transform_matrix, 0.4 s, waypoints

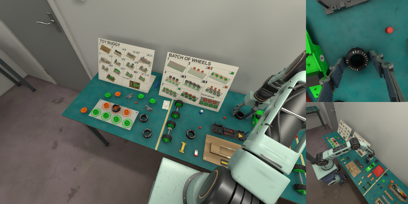R 576 -221 29, 0 0 -100, -1 100 0, 66. Base. Camera -13 160 767, 53 20 -82, 35 -94 0
matrix: -1.000 -0.011 -0.003 0.576 -0.011 1.000 0.003 -0.221 0.003 0.003 -1.000 0.029; gripper: 0.066
base: 0.000 0.000 0.000

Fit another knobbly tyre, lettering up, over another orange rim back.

matrix: -1.000 -0.011 -0.002 0.576 -0.011 1.000 0.003 -0.221 0.002 0.003 -1.000 0.029; gripper: 0.046
